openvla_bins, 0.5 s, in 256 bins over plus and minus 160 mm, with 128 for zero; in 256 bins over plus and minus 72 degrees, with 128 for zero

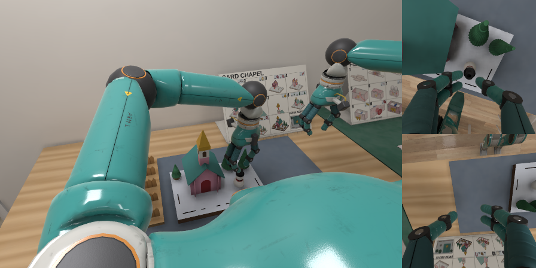R 372 -21 717, 3 81 58, -98 14 -15, 42, tips 0 -30 145, 12 29 147, -12 29 147. L 127 95 699, -2 83 56, 87 -26 42, 22, tips 0 20 146, 12 -19 147, -12 -19 147. Base. Camera 1429, -3 -82 -58

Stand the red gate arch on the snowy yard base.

128 128 128 128 128 128 85 128 128 128 128 128 128 128 128 128 92 131 75 136 107 120 45 128 128 128 128 128 128 128 128 128 128 128 128
